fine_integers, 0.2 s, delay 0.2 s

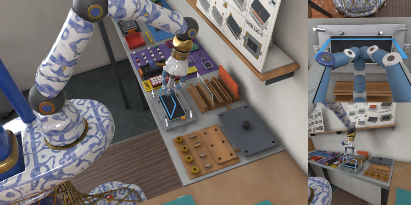R 454 -21 942, -39 2 -92, 56 80 -22, 0, tips 0 -7 146, 6 3 146, -8 5 146. Base. Camera 189 -841 1695, 18 72 -68, 91 -38 -17
45402,-2095,94249,-8721,-26090,1535,0,0,-713,14607,626,309,14592,-768,450,14590,0,0,0

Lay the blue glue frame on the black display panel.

44842,-2078,93517,-8707,-26018,1609,0,0,-512,14506,426,210,14492,-567,352,14489,1,-2,0
